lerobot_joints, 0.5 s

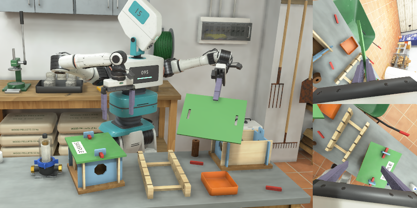R joints 132 61 -115 103 -68 98 -141, 421 -333 1110, 0 0 -100, 0 -100 0, 128. L joints 112 37 -98 79 117 -55 74, 629 80 1177, 41 -58 -71, 41 -58 71, 9. Torso joints 389. Base. Camera 1686 -1084 1592, -76 58 -28, 60 80 4
{"right_j1.pos": 131.9, "right_j2.pos": 61.1, "right_j3.pos": -114.7, "right_j4.pos": 102.6, "right_j5.pos": -68.4, "right_j6.pos": 98.5, "right_j7.pos": -141.2, "right_grip.pos": 100, "left_j1.pos": 112.1, "left_j2.pos": 37.1, "left_j3.pos": -97.9, "left_j4.pos": 79.0, "left_j5.pos": 117.4, "left_j6.pos": -55.2, "left_j7.pos": 74.5, "left_grip.pos": 7, "t1.pos": 389.4, "forward.pos": 0.0, "left.pos": 0.0, "turn_left.pos": 0.0}

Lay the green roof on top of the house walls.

{"right_j1.pos": 132.1, "right_j2.pos": 61.4, "right_j3.pos": -114.7, "right_j4.pos": 102.9, "right_j5.pos": -68.5, "right_j6.pos": 98.4, "right_j7.pos": -141.1, "right_grip.pos": 100, "left_j1.pos": 112.1, "left_j2.pos": 37.5, "left_j3.pos": -97.8, "left_j4.pos": 79.3, "left_j5.pos": 117.5, "left_j6.pos": -54.8, "left_j7.pos": 74.5, "left_grip.pos": 0, "t1.pos": 389.5, "forward.pos": -6.5, "left.pos": -1.1, "turn_left.pos": 15.8}
